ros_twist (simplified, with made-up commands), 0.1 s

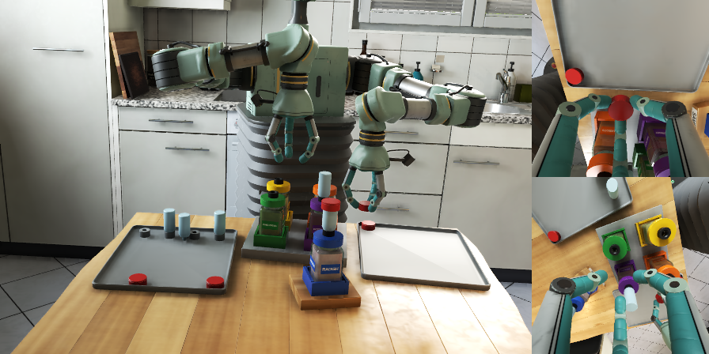R 461 -112 241, 1 0 -100, -40 92 0, 43, tips 0 -30 147, 25 14 146, -26 15 147. L 434 90 110, 0 0 -100, 97 26 0, 30, tips 0 24 146, 20 -11 145, -20 -11 146. Base. Camera 1587 -380 525, -94 18 -28, 18 98 4

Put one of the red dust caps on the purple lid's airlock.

right_twist: {linear: {x: -0.073, y: -0.190, z: -0.093}, angular: {x: 0.00, y: 0.03, z: 0.69}}
right_gripper: {position: 0.043}
right_thumb: {thumb_x: 0.000, thumb_y: 0.000, thumb_z: 0.000}
right_index: {index_x: 0.000, index_y: 0.000, index_z: 0.000}
right_middle: {middle_x: 0.000, middle_y: 0.000, middle_z: 0.000}
left_twist: {linear: {x: 0.056, y: -0.131, z: 0.188}, angular: {x: 0.00, y: 0.00, z: 0.00}}
left_gripper: {position: 0.015}
left_thumb: {thumb_x: 0.000, thumb_y: 0.000, thumb_z: 0.000}
left_index: {index_x: 0.000, index_y: 0.000, index_z: 0.000}
left_middle: {middle_x: -0.002, middle_y: -0.010, middle_z: 0.001}
cmd_vel: {linear: {x: 0.000, y: 0.000}, angular: {z: 0.00}}
